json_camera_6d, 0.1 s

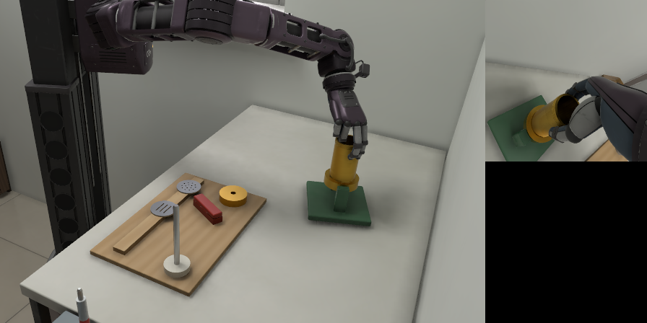R 215 -30 934, -6 87 49, 30 49 -82, 47, tips 14 10 104, 20 70 106, 4 69 105, -9 36 47, -18 35 42. Base. Camera 569, 6 -87 -49
{"arm": {"position": [0.215, -0.030, 0.934], "rotation": [0.953, -0.097, 0.288, 0.297, 0.485, -0.822], "gripper": 0.047, "thumb": [0.014, 0.010, 0.104], "index": [0.020, 0.070, 0.106], "middle": [0.004, 0.069, 0.105], "ring": [-0.009, 0.036, 0.047], "little": [-0.018, 0.035, 0.042]}, "base": [0.000, 0.000, 0.000]}

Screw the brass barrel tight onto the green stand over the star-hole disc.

{"arm": {"position": [0.214, -0.030, 0.933], "rotation": [0.953, -0.096, 0.287, 0.297, 0.486, -0.822], "gripper": 0.032, "thumb": [0.013, 0.026, 0.102], "index": [0.019, 0.060, 0.105], "middle": [0.005, 0.061, 0.103], "ring": [-0.009, 0.037, 0.047], "little": [-0.018, 0.035, 0.042]}, "base": [0.000, 0.000, 0.000]}
